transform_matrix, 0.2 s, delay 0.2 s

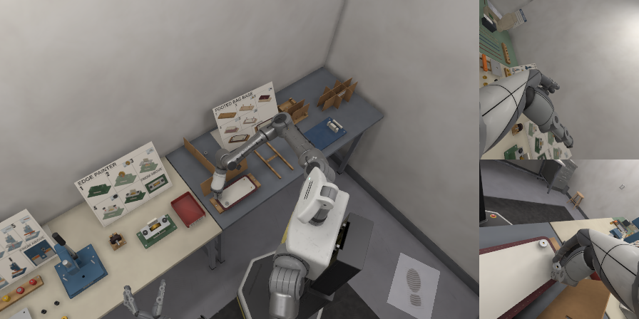R 532 -186 46, 0 -1 -100, -9 100 -1, 14, tips 16 35 134, 26 65 135, 7 65 136, -11 46 60. L 507 452 488, 56 -81 17, -82 -57 2, 104, tips 9 10 133, 25 -112 135, 7 -113 135, -11 -113 131. Base. Camera 146 596 1735, 19 -51 -84, -91 -41 4
right matrix: -0.996 -0.089 -0.004 0.532 -0.088 0.996 -0.014 -0.186 0.005 -0.014 -1.000 0.046; gripper: 0.014; thumb: 0.016 0.035 0.134; index: 0.026 0.065 0.135; middle: 0.007 0.065 0.136; ring: -0.011 0.046 0.060
left matrix: -0.083 -0.821 0.565 0.507 0.155 -0.570 -0.807 0.452 0.984 0.020 0.175 0.488; gripper: 0.104; thumb: 0.009 0.010 0.133; index: 0.025 -0.112 0.135; middle: 0.007 -0.113 0.135; ring: -0.011 -0.113 0.131
base: 0.000 0.000 0.000

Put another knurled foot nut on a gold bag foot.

right matrix: -0.758 0.653 0.000 0.530 0.653 0.758 0.001 -0.184 0.000 0.000 -1.000 0.046; gripper: 0.000; thumb: 0.014 0.045 0.131; index: 0.025 0.060 0.133; middle: 0.007 0.060 0.134
left matrix: -0.083 -0.821 0.565 0.508 0.154 -0.571 -0.807 0.451 0.985 0.020 0.173 0.488
